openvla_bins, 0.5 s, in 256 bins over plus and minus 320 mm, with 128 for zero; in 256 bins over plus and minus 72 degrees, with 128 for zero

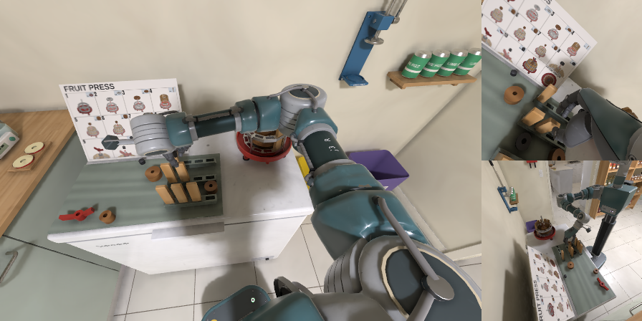R -206 -6 583, 0 63 78, -12 -77 63, 26, tips 15 26 124, 23 67 126, 6 67 125, -10 40 66, -21 39 59. Base. Camera 601, 0 -63 -77

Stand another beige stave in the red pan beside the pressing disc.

128 134 135 128 128 128 17 128 130 128 128 125 128 128 126 128 128 128 128 128 128 128 128 128 128
